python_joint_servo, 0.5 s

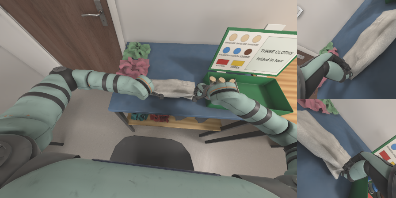R joints 30 57 -35 133 59 -103 95, 428 -218 866, 0 0 -100, 100 -2 0, 0, tips 13 35 103, 17 47 105, 3 47 104. L joints 69 38 -75 121 67 -112 130, 433 41 863, 0 0 -100, -100 2 0, 0, tips 13 -35 103, 18 -46 105, 4 -42 103. Torso joints 236. Base. Head 6 54. Camera 132 6 1341, 46 6 -88, 10 -99 -1
right.servo_j([0.520, 0.998, -0.618, 2.315, 1.036, -1.793, 1.657])
right.gripper.move(0.000)
right.move_thumb(0.013, 0.035, 0.103)
right.move_index(0.017, 0.047, 0.105)
right.move_middle(0.003, 0.047, 0.104)
left.servo_j([1.202, 0.666, -1.306, 2.110, 1.164, -1.963, 2.270])
left.gripper.move(0.000)
left.move_thumb(0.013, -0.035, 0.103)
left.move_index(0.018, -0.046, 0.105)
left.move_middle(0.004, -0.042, 0.103)
torso.move(0.236)
base.move(0.000, 0.000, 0.000)
head.move(0.101, 0.949)

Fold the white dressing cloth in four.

right.servo_j([0.430, 0.996, -0.650, 2.358, 0.928, -1.761, 1.670])
right.move_thumb(0.017, 0.064, 0.087)
right.move_index(0.017, 0.026, 0.095)
right.move_middle(0.004, 0.037, 0.099)
left.servo_j([1.144, 0.642, -1.357, 2.148, 1.105, -2.006, 2.340])
left.move_thumb(0.017, -0.063, 0.087)
left.move_index(0.016, -0.027, 0.094)
left.move_middle(0.004, -0.037, 0.100)
